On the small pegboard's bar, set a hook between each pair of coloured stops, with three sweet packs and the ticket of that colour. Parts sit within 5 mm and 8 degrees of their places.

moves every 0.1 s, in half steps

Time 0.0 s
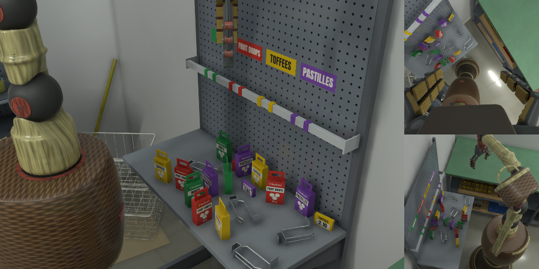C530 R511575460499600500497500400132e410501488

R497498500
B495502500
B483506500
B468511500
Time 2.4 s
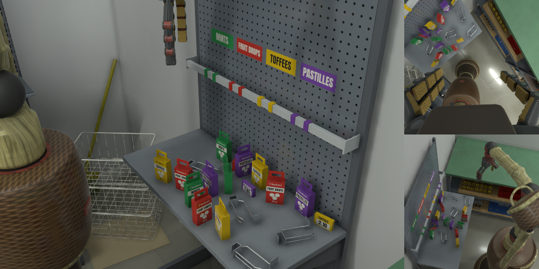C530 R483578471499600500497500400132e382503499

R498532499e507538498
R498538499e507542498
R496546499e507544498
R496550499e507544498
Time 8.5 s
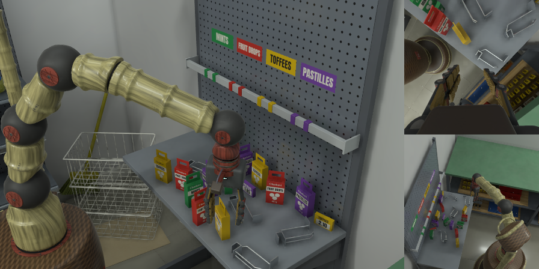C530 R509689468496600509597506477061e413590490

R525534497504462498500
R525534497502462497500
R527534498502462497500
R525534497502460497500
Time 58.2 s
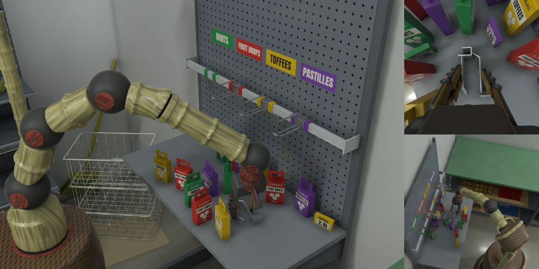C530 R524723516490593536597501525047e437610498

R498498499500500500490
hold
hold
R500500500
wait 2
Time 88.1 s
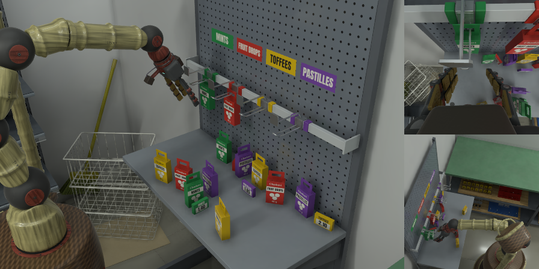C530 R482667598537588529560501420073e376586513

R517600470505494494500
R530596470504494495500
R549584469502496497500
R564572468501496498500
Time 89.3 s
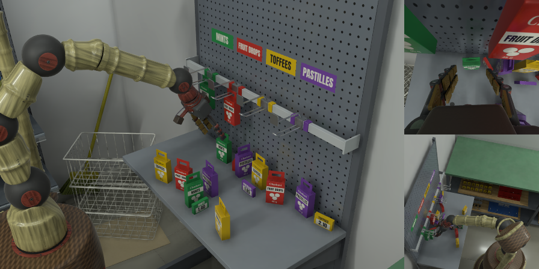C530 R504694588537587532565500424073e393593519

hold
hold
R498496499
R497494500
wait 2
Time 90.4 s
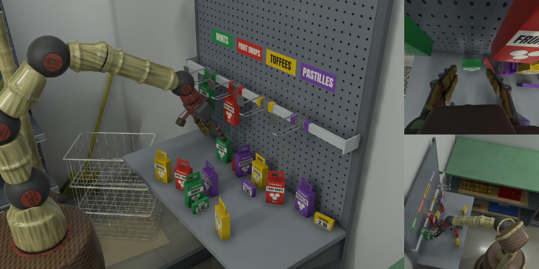C530 R506698590537587532565500424073e396594521

R516540512501500498500
R514536511501500498482
R511528508
R508520509
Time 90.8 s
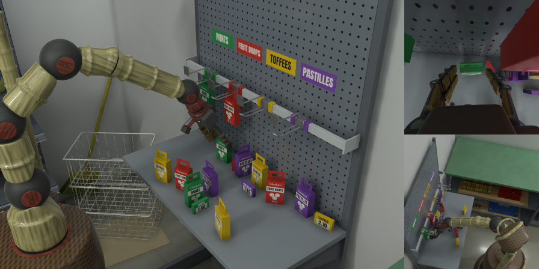C530 R509707592537587532565500424073e402598524

R504510505
hold
hold
hold
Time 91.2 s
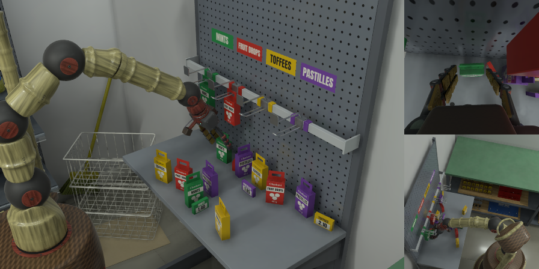C530 R510708593538587532565500424071e403598525

hold
hold
hold
hold
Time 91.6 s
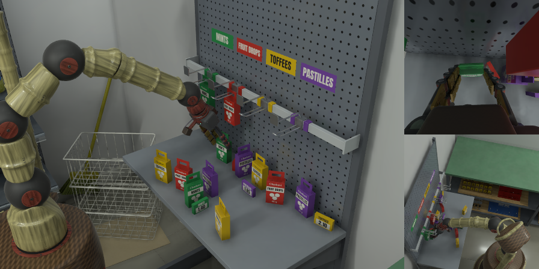C530 R510708593537587532565500424057e403598525

R492484494
R484472488
R474458488
R463454489500502500500
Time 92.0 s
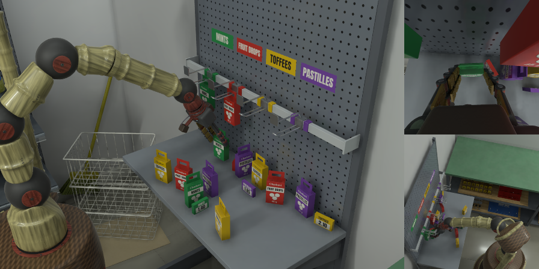C530 R507703592538587532565500424057e400596523

R448442493497502500500
R435432493497504500500
R424420495497504500500
R419416494497504500500
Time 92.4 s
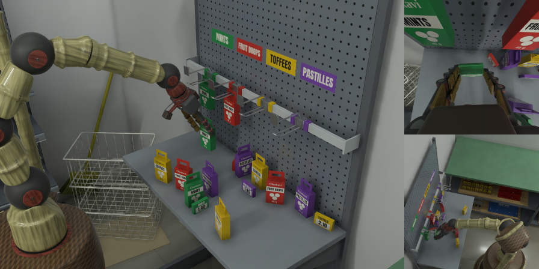C530 R493689591539587530563499422057e387590518

R421412498499504502500
R423412502499506502500
R431404508500506503500
R440402512
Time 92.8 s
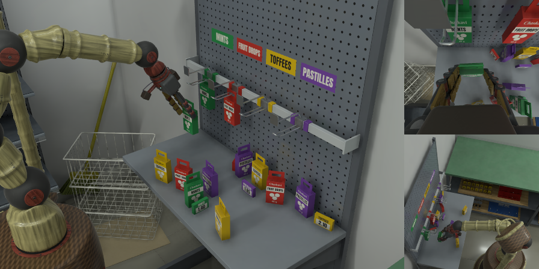C530 R479671591540587528559499420057e372586510

R460406520502504501500
R479418527503506500500
R495440526502506501500
R501462518502504501500
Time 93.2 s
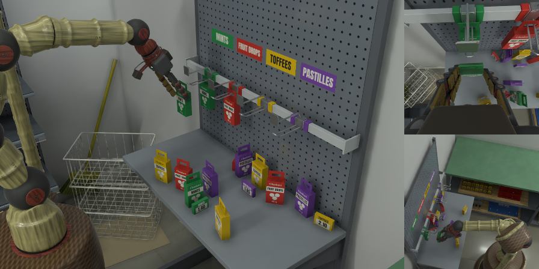C530 R475657596540587527556499417057e369584508

R501480508
hold
hold
hold
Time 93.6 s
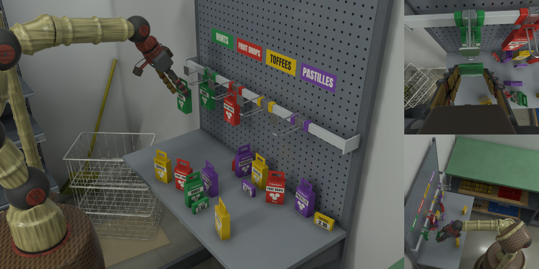C530 R475655597540587527556500417057e370584508

R506500505
R514502508
R519504512
R519504512501502498500
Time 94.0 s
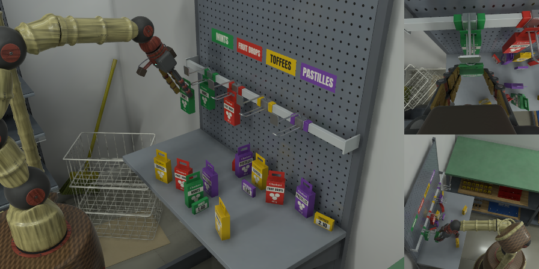C530 R479657599540587527556500417057e372584510

R519506512
R519508512
R522506514
R525502517
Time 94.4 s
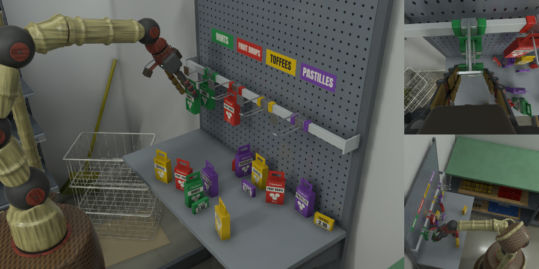C530 R483659602541587527555500417057e376585514

R530496517
R530496517
R525496514
R517498510
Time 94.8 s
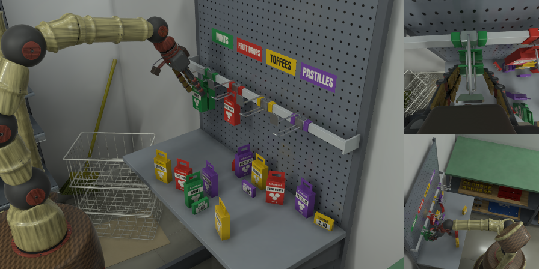C530 R489659606541587527555500417057e382585518

hold
R500496500
hold
hold
R498496499500500500512
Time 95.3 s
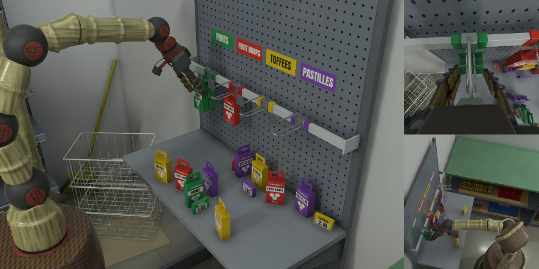C530 R490659607541587527555500417057e383586519

hold
hold
hold
hold
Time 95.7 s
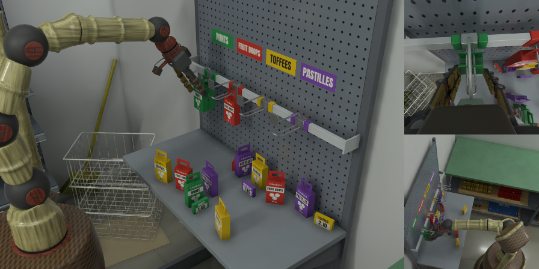C530 R490659607541587527555500417059e383586519

hold
hold
hold
R498494496
R490484493
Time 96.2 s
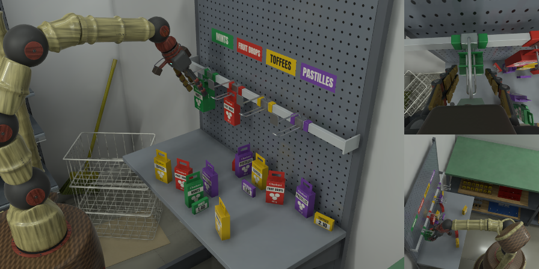C530 R490659607541587527555500417069e383586519

R486472489500500500504
R476460485
R472458481
R462466471499496502500
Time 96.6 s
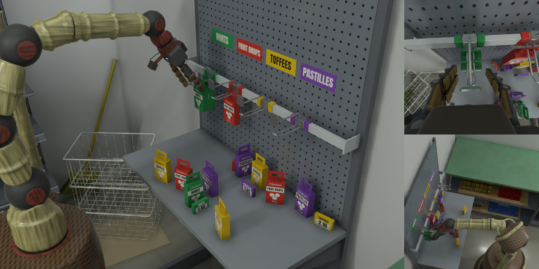C530 R486653604541587527555500417073e379584516

R450480460498494503500
R443500449496492505500
R439518441496492505500
R440540434495490506500
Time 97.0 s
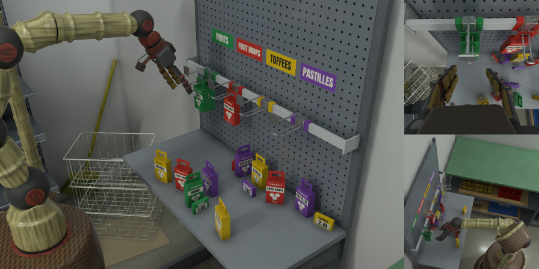C530 R476653595538588528560500420073e370583508

R442552428495488506500
R446560429494486508500
R448566430494486508500
R451570433494486508500
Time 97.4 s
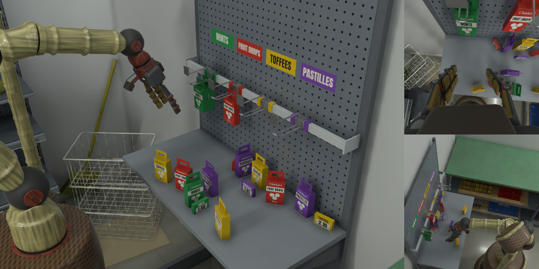C530 R464665580531591528567500426073e360584500

R454572432494486505500
R458572433494486505500
R461572435494486505500
R468566443494488505500
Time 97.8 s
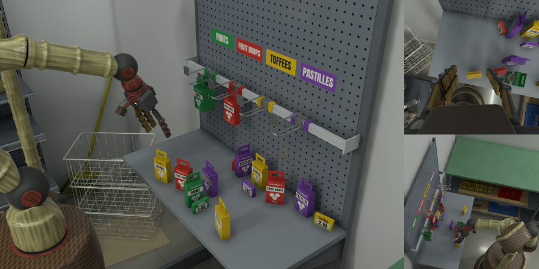C530 R456681567525593528574500433073e353586497

R473556452495488504500
R481540465495492504500
R487524478498494503500
R491510488
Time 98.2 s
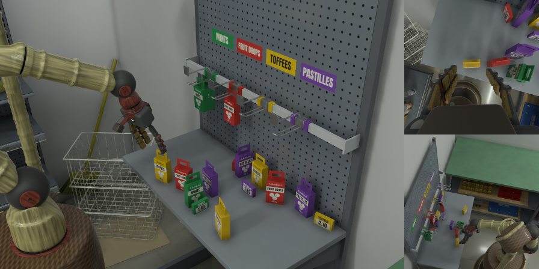C530 R452690560521594527579501438073e351587497

R496502495
Re494520495
Re494520495
hold
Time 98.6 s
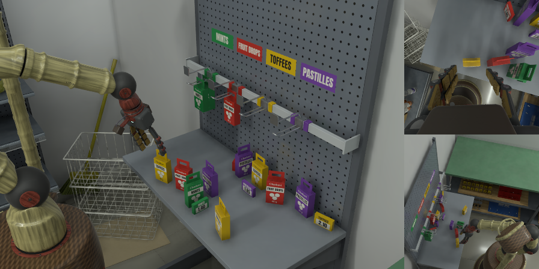C530 R452691559520594527579501439073e350589497

hold
R502512501
R505528506
R507542510
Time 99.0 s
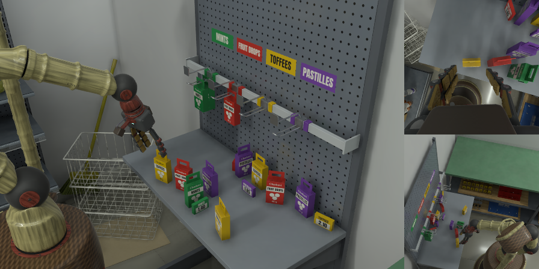C530 R452694560520594527579501439073e352589498

R510544513
R509544512
R507540510501500498482
R507532508
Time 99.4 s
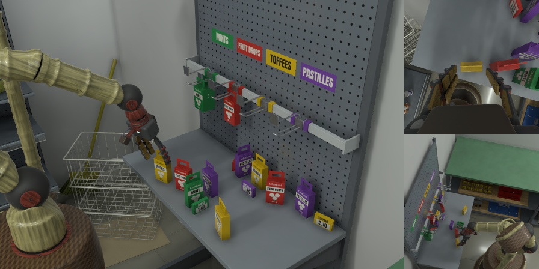C530 R455703563520594527579501439073e359590501

R504526505
R503512502
hold
hold
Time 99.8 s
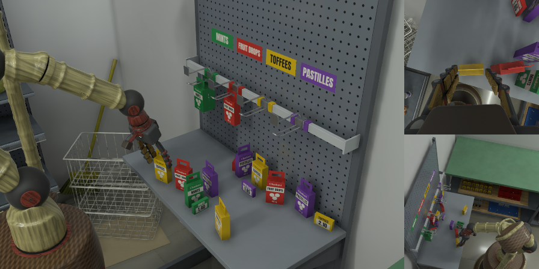C530 R456707564520594527579501439065e361590502

R497496498
hold
hold
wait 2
R497484498
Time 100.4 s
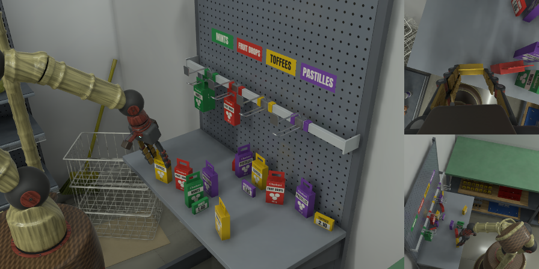C530 R455707564520594527579501439057e361590502

R496468495
R496454489500502500500
R496446482499502502500
R496434472498504503500
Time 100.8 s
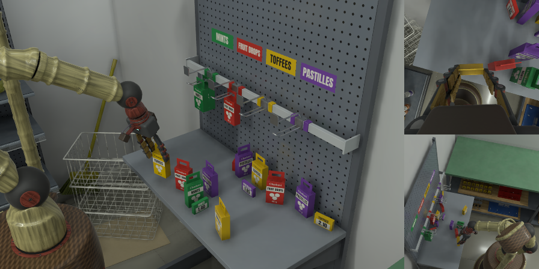C530 R455698561520594526578501438057e357589500

R501418463496508505500
R509408454495510506500
R523406450496512505500
R543414450496512502500
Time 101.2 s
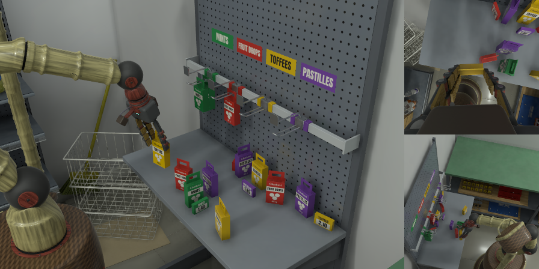C530 R458680552519595523574502432057e352587498

R563424450496512502500
R581436453496510499500
R588446456497510498500
R593452460498510496500
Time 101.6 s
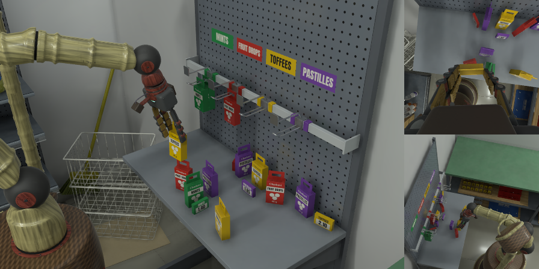C530 R475668544520596520569501427057e360585502

R598454464500510497500
R600458468501512496500
R602462472502512494500
R601462476502512494500
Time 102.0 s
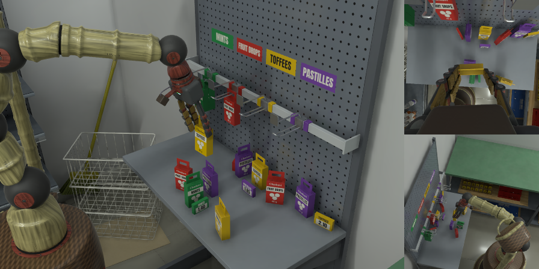C530 R496660538523595519563500422057e375584506

R600464481502512494500
R591470486504510495500
R574476491504510495500
R555480494504508495500
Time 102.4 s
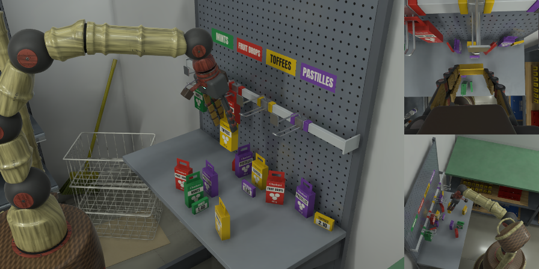C530 R514655535526595519557501418057e390585507

R535486497
R515492496
hold
hold
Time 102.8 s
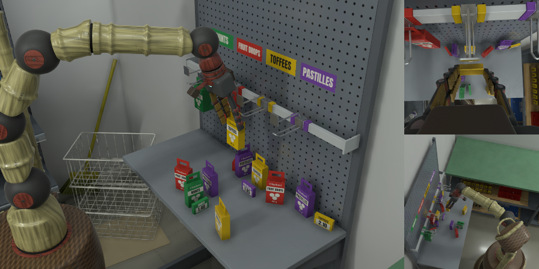C530 R517654535527594519556501417057e394586508

hold
R506498505
R513502510
R519506512
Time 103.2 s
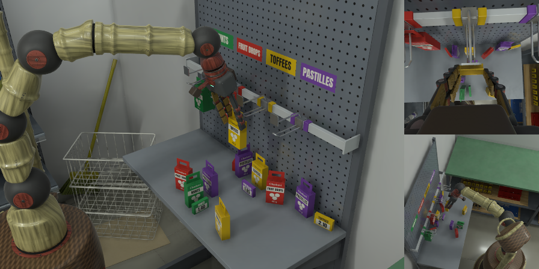C530 R519655537528594519556501417057e396586508

R519508512
R519508512501502498500
R520506513
R524504515
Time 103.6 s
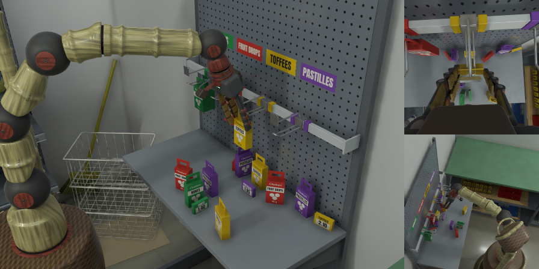C530 R524657540528594519555501417057e400588509

R528502519
R536500525
R542496527
R542494527
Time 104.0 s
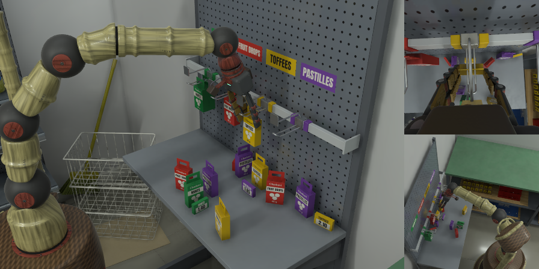C530 R532657545528594519555501417057e408591512

R537494523
R525496517
R516498509
R506498502
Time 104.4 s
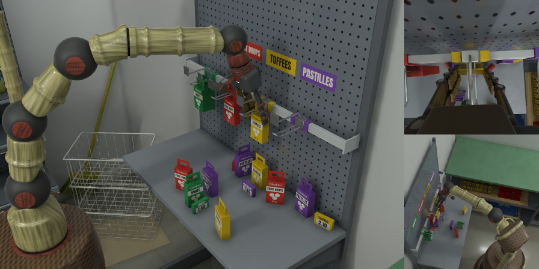C530 R538658549528594519555501417057e415593514

Re516516502
hold
hold
R498498499500500500512
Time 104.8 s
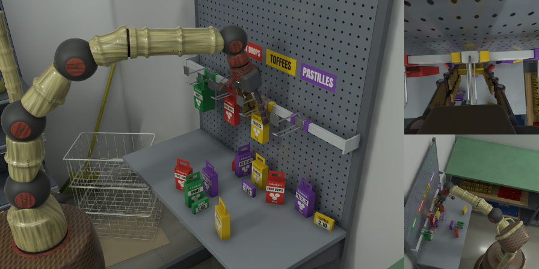C530 R538658549528594519555501417057e415594514

hold
hold
hold
hold
